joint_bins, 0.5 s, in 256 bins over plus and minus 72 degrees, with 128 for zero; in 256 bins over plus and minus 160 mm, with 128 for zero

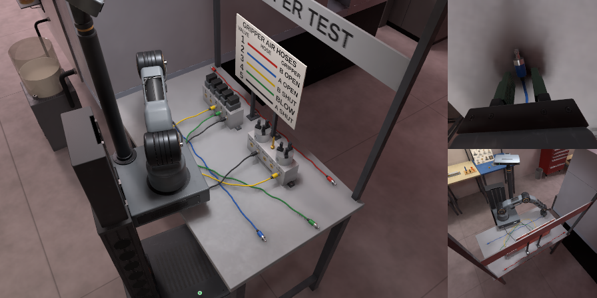R joints -78 59 77 7 35 -26, 173 567 23, -3 17 -98, 99 14 0, 32. Torso joints 583. Base. Camera -90 -847 1227, 27 61 -75, 91 -41 0

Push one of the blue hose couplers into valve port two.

128 130 127 128 127 128 1 128 128 128 128
